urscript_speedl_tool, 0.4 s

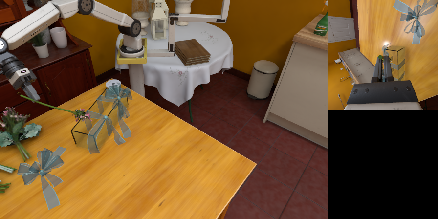R -431 481 615, 52 74 -42, -74 64 21, 4. Camera 761, 0 65 76, 100 0 0

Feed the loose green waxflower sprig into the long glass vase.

speedl(in_tool([-0.002, 0.010, 0.018, -0.03, 0.00, -0.04]), a=5)
rq_move(255)
